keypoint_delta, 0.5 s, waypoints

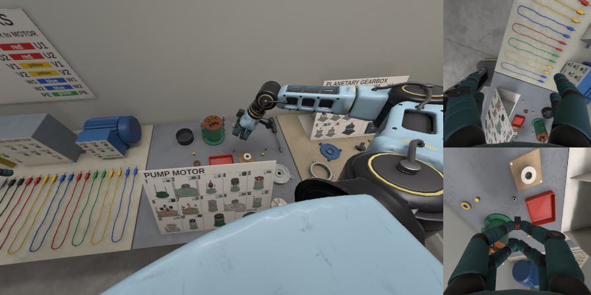R 73 517 404, -33 94 7, -22 -1 -97, 4, tips 19 -10 130, 19 11 131, -19 5 130, -19 -5 130. L -495 332 75, 0 100 0, -44 0 90, 112, tips 19 66 131, 19 -66 131, -19 -66 131, -19 66 131. Base. Head -26 57. Camera 686, 0 84 54, 100 0 0

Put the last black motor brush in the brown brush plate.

R364466610508499510502499521t500514493i500478488m500481488r500520488 L499500500501500500501500500 B500500500 E501500
